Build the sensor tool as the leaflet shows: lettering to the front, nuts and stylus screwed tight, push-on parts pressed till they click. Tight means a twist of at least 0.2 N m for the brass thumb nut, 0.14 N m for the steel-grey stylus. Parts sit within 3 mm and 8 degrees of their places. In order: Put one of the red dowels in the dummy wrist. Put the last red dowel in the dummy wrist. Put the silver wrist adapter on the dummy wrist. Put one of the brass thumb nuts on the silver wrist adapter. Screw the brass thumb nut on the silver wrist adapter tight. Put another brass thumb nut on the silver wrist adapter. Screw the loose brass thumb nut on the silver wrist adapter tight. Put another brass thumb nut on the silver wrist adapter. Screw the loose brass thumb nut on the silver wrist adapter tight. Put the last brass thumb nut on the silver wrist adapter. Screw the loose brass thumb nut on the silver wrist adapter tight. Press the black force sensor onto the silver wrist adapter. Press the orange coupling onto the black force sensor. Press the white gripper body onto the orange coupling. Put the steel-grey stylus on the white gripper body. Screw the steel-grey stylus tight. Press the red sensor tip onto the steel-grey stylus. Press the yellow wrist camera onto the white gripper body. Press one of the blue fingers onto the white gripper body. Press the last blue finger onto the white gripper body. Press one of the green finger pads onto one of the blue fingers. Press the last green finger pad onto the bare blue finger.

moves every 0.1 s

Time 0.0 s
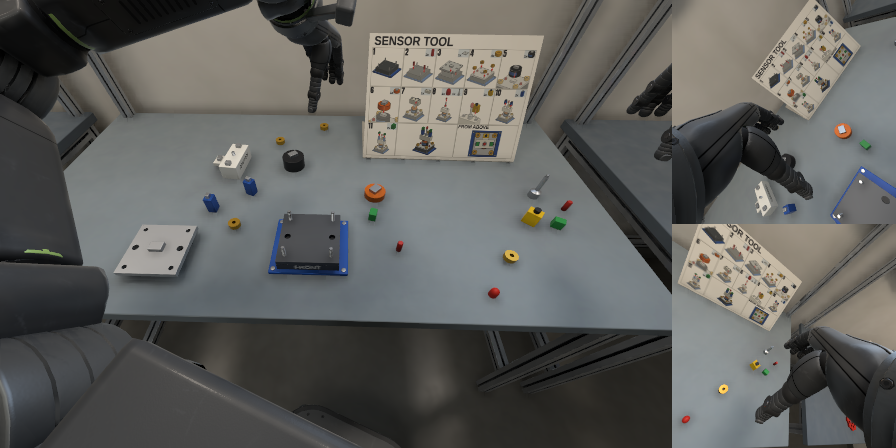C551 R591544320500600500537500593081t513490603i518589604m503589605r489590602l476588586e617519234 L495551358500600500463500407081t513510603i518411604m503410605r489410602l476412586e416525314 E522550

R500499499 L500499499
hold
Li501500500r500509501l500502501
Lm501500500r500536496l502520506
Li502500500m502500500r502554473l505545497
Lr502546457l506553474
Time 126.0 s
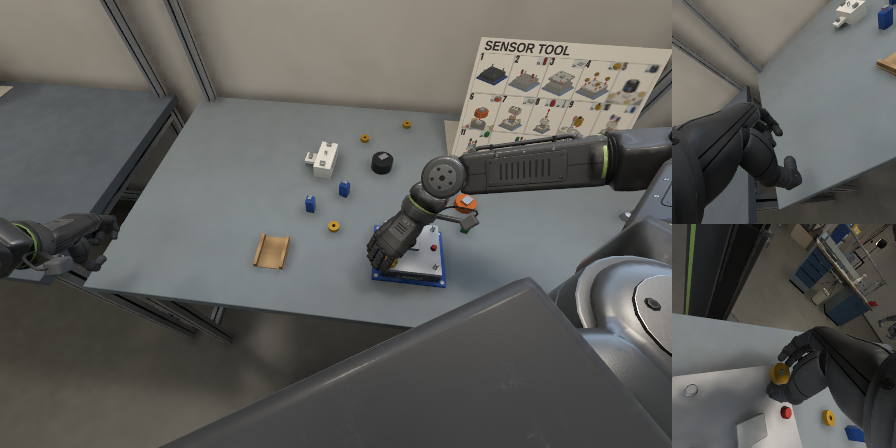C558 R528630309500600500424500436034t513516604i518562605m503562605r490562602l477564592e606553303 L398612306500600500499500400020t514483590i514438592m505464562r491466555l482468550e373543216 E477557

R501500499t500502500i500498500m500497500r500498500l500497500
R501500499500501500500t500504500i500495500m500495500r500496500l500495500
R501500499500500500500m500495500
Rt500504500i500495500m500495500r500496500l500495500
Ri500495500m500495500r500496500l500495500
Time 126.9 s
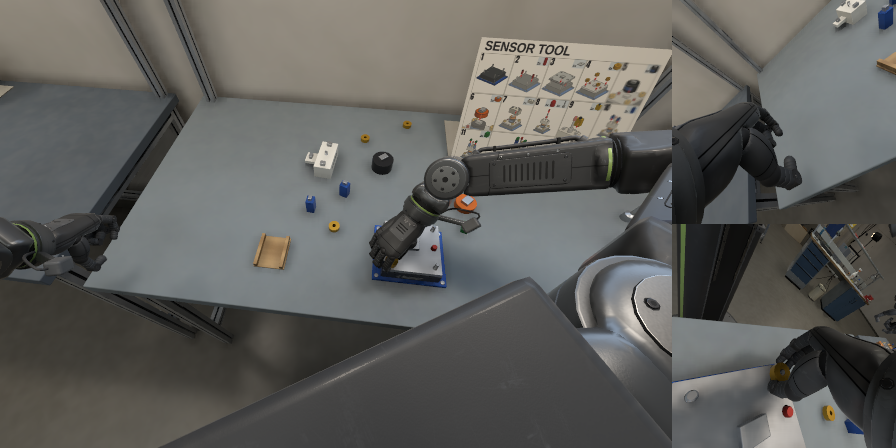C558 R529630309500600500420500439023t513520605i518556606m503556606r490554602l477554592e608553301 L398612306500600500499500400020t514483590i514438592m505464562r491466555l482468550e373543216 E477557

R503500502500531500500t504534484i499481492m501489495
R502500501501532500500t504530486i499480492m501487495
R501499501501531501500i498478492m501485495r500498500l500498500
R500499501501523501500m500484494
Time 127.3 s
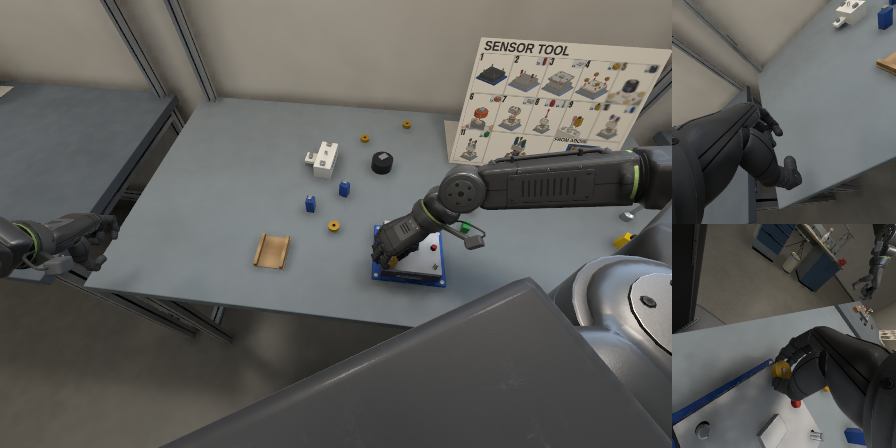C557 R529630309501600500406501467018t510527603i520556605m504558606r490551602l477552592e612553295 L398612306500600500499500400020t514483590i514438592m505464562r491466555l482468550e373543216 E477557

Rt508528487
hold
R501499503t511529486i497480492
hold
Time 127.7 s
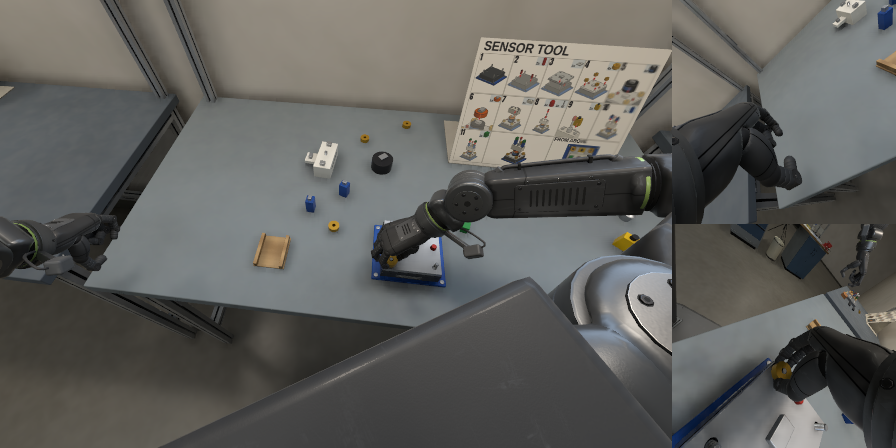C557 R529630309500600500402500482018t508526603i520555605m502558606r490549602l477550592e613553293 L398612306500600500499500400020t514483590i514438592m505464562r492466555l482468550e373543216 E477557

hold
R501500503501512500500t512529486
R501500503501522500500
R501499503501522500500
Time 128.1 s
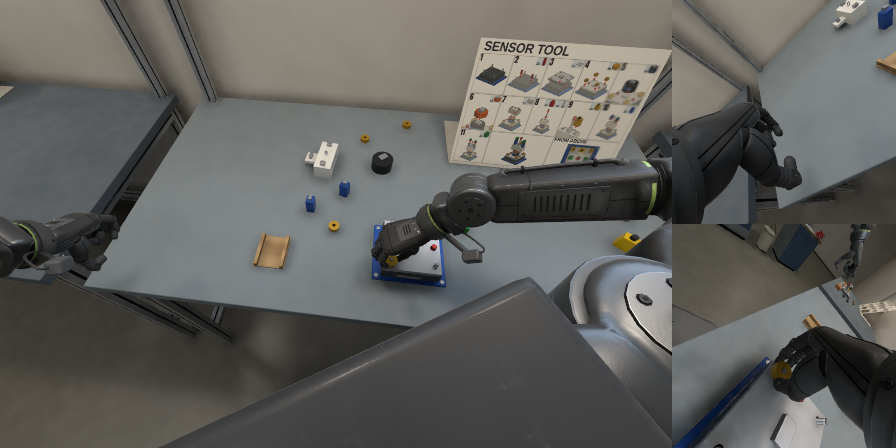C557 R529630309501600500400501493018t508526603i520555605m502558606r490549602l477550592e614553292 L398612306500600500499500400020t514483590i514438592m505464562r491466555l482468550e373543217 E477557

Rt513529486
R502499504
Rt515530486
hold
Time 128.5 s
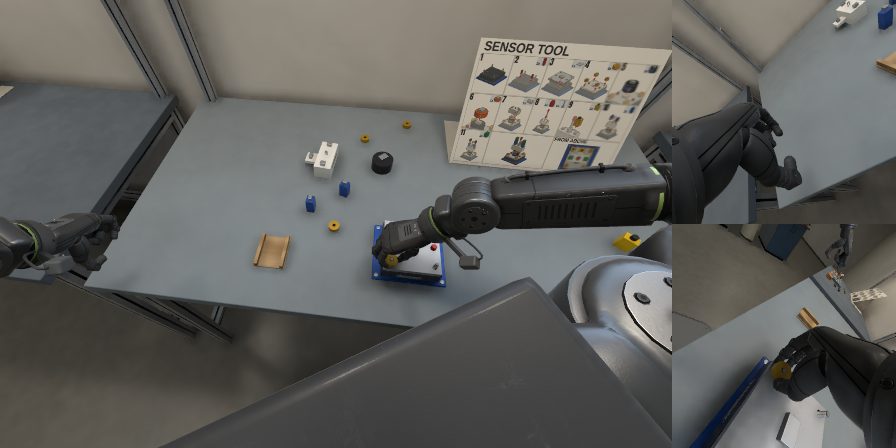C557 R529630309500600500400500501018t508526603i520555605m502558606r490549602l477550592e615553290 L398612306500600500499500400020t514483590i514438592m505464562r491466555l482468550e373543217 E477557

R502499504500502500500
Rt515530485i497479492
hold
hold
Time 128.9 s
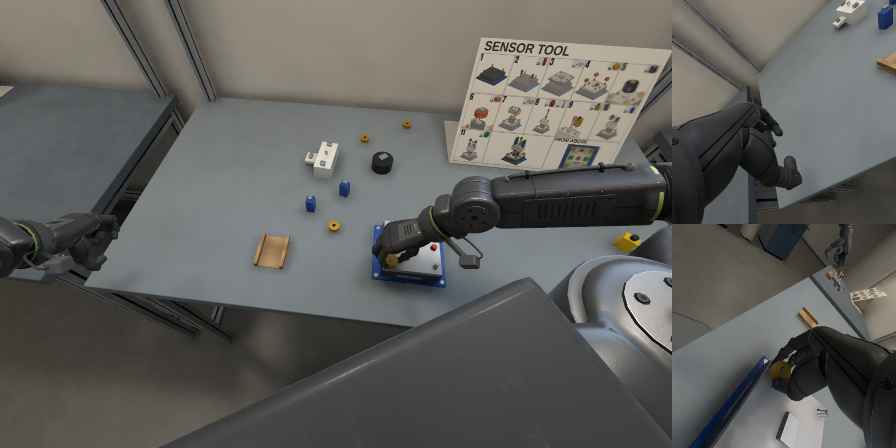C557 R529630309500600499400500501017t515527603i521555606m502557606r490549602l477550592e615552290 L398612306500600500499500400020t514483590i514438592m505464562r491466555l482468550e373543216 E477557

Rt511523491i496482493m501488496
R501500503501502500500t496506498i498494498m501496499
R501500503501501500500t488489503i501502500m501501500r500501500l500501500
R500500502t486484505i501504501m500503500r500502500l500502500
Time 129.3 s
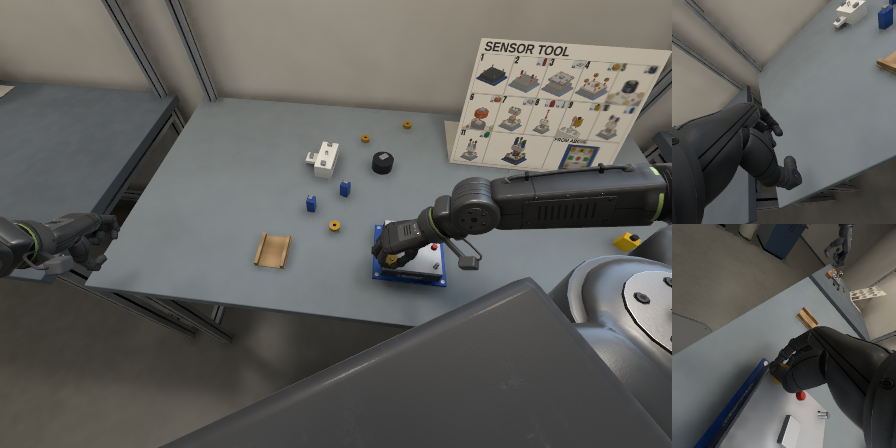C557 R529630309500600500400500502005t524538599i520554605m502558606r490550602l477551592e615553291 L398612306500600500499500400020t514483590i514438592m505464562r491466555l482468550e373543217 E477557

R500500502501499500500t486484505i501505501m500503500r500503500l500503500
Rt486485504i500504500m500503500r500503500l500503500
Rt486479504i500506500m500505500r500507500l500507500
Rt485474504i499505500m501504500r500509500l500511500
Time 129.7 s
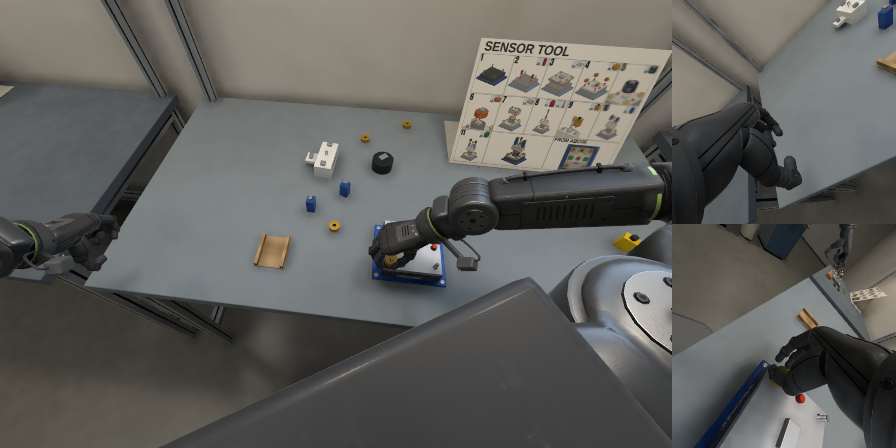C557 R528629309500600500400500502014t523534600i521560606m502562606r490555602l477556592e615553291 L398612306500600500499500400020t514483590i514438592m505464562r491466555l482468550e373543217 E477557

Rt483471504i498504500m501501500r500509500
Rt484469504
Rt482466502i498500499m501499499
Rt480464501i499500500
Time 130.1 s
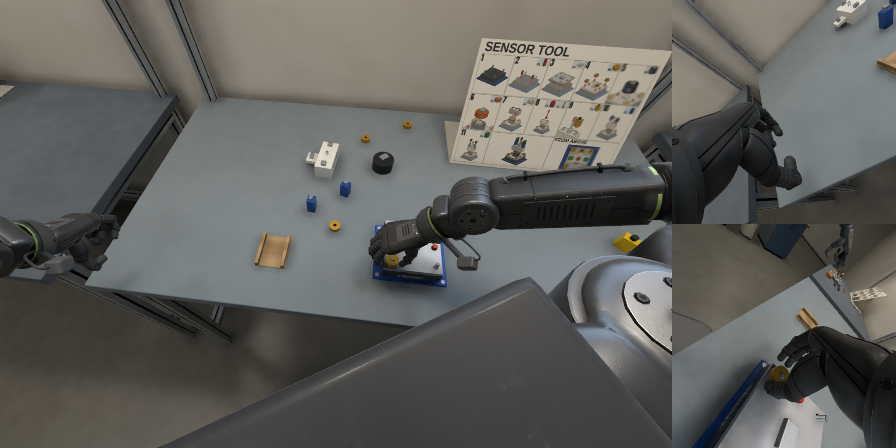C557 R529629309501600501400501502040t511510605i518562605m503562606r490562602l477564592e615553291 L398612306500600500499500400020t514483590i514438592m505464562r491466555l482468550e373543217 E477557

Rt485481498i499500500
Rt502498500i499502500m500503500r500504500l500504500
R499495497t508518501i499496499m500500499
R499490497t508506502i500503500m500503500
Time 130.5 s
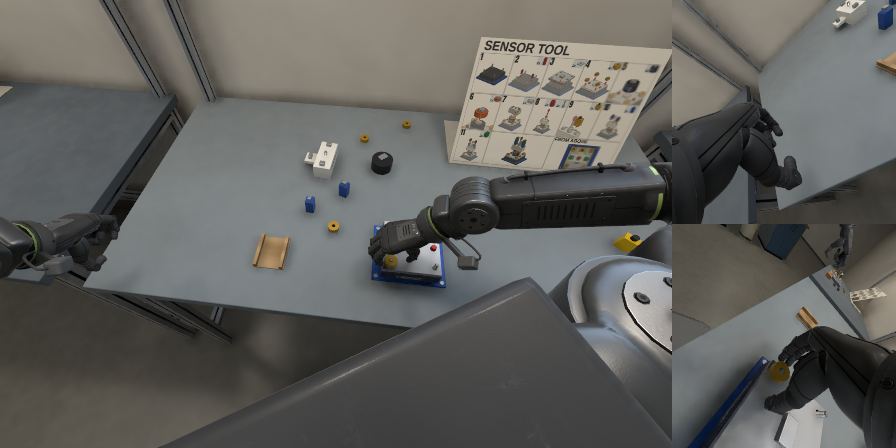C558 R528629309501600501400500501043t510507604i517561605m504563605r489565602l477567592e615553290 L398612306500600500499500400020t514483590i514438592m505464562r491466555l482468550e373543216 E477557

R500487498t505505500
R500486499t502503500
R501486500t501505500
R500487499
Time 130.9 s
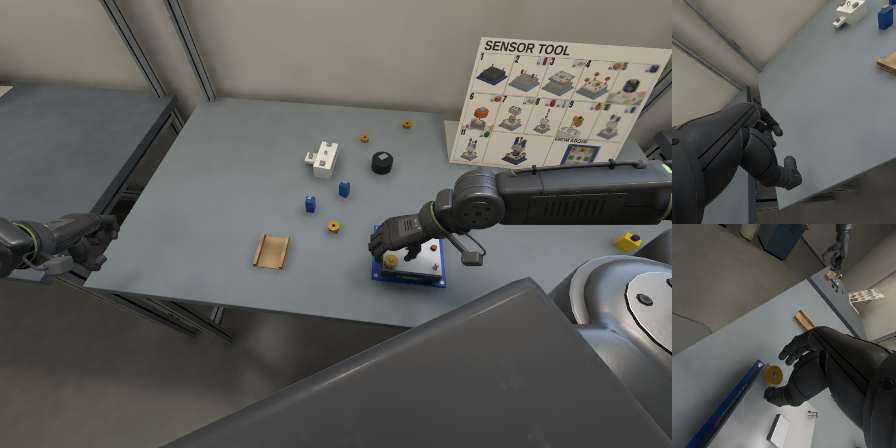C558 R528625309500600501400500501041t513512604i518565605m504566605r489566602l477568592e615552288 L398612306500600500499500400020t514483590i514438592m505464562r491466555l482468550e373543216 E477557

R500490499
hold
hold
hold
hold
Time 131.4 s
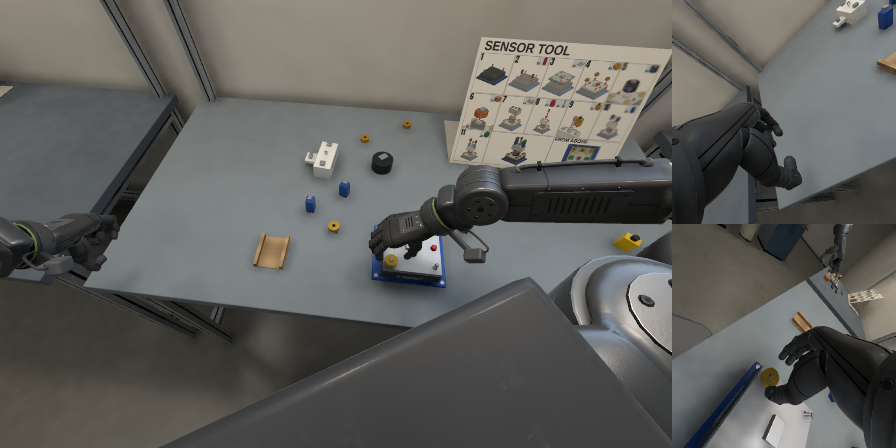C558 R528623309500600501400500501040t513513605i518565605m504566605r489566602l477568592e616551287 L398612306500600500499500400020t514483590i514438592m505464562r491466555l482468550e373543216 E477557

R501504499
R501508499
R500512499
R500513499
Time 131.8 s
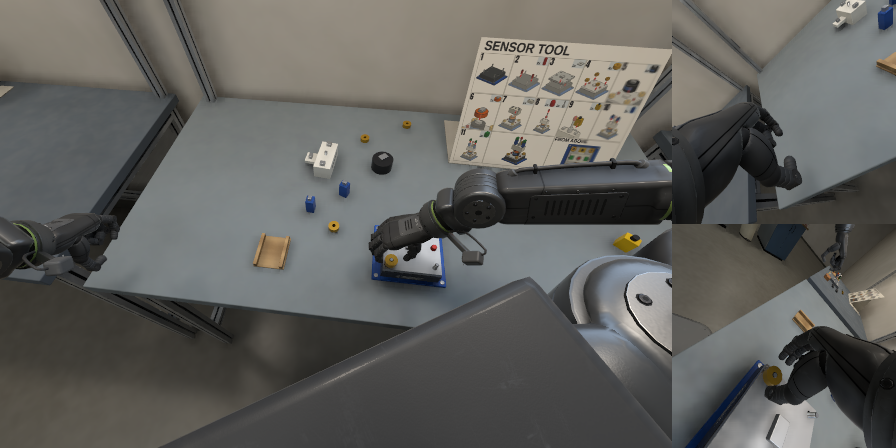C558 R528626309500600501400500501040t513513605i518565605m504566605r489566602l477568592e616552288 L398612306500600500499500400020t514483590i514438592m505464562r491466555l482468550e373543216 E477557

R500513499
R501512499
R501509499
hold
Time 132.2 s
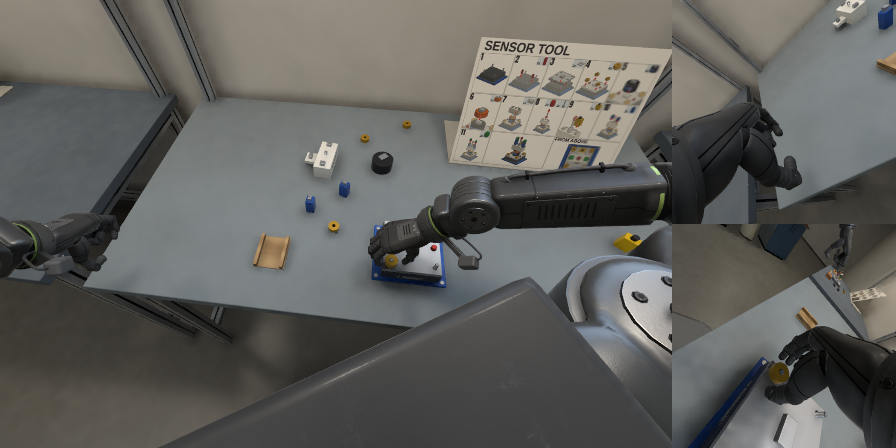C558 R528629309500600500400500501040t513513605i518565605m504566605r489566602l477568592e615552290 L398612306500600500499500400020t514483590i514438592m505464562r491466555l482468550e373543216 E477557

hold
R500500499
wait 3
R500490499t500502500i500499500r500498500l500498500
R499482501t500509499i500495500m500498500
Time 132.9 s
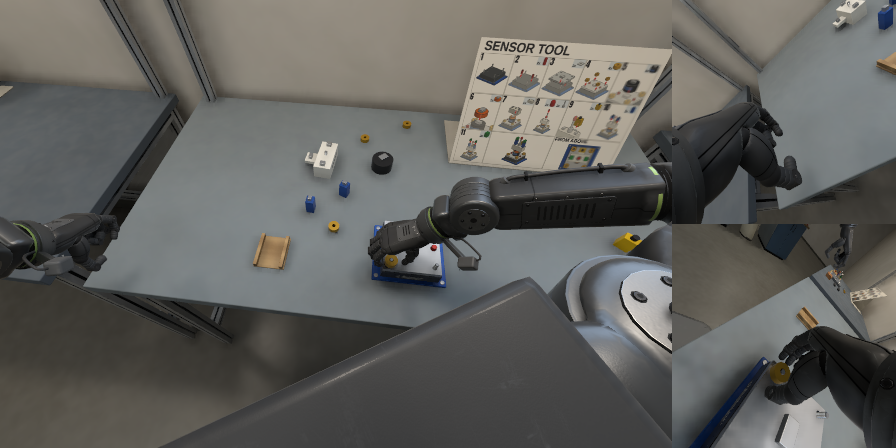C558 R528629309500600501400500501040t513513605i518565605m504566605r489566602l477567592e615552290 L398612306500600500499500400020t514483590i514438592m505464562r491466555l482468550e373543216 E477557

R491478507500498500500t500503500i500498500m500499500
R482481515500496500500t500509498i500495499m500497499
R470488527500493500500t500497500i500501500m500499500e475499542
R460495537500491500500
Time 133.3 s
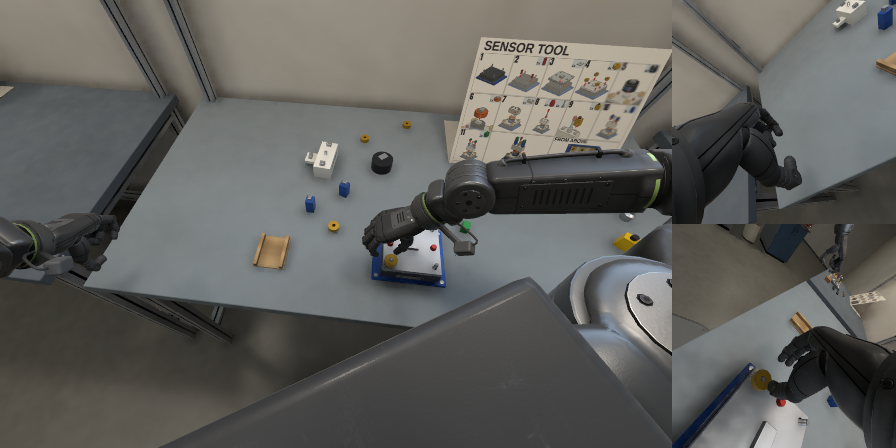C557 R524623313500600500400500498029t513520604i518561605m504563605r490564602l477566592e612552294 L398612306500600500499500400020t514483590i514438592m505464562r491466555l482468550e373543216 E477557

R454501543500489500500
R452506545500489500500
R451510544500489500500
R453514541501490501500
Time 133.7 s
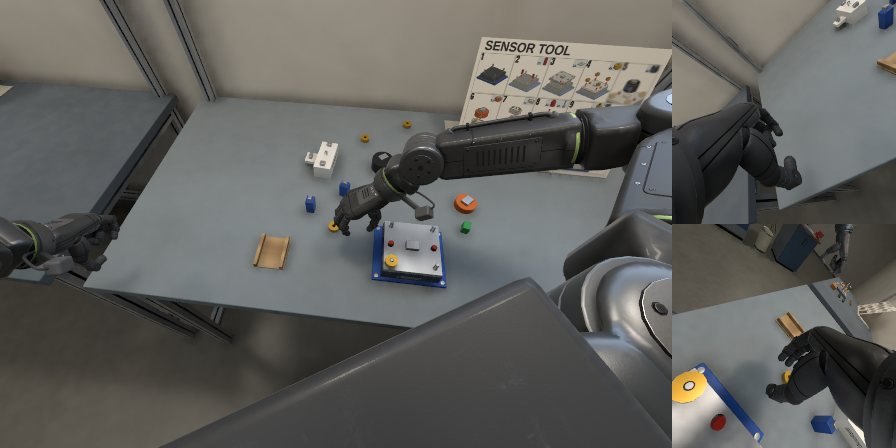C558 R510625326501600500401501486035t513516604i518563605m504564605r489564602l477566592e597552312 L398612306500600500499500400020t514483590i514438592m505464562r491466555l482468550e373543215 E477557

R460517534501491501500
R470519526501493501500
R482515516
hold
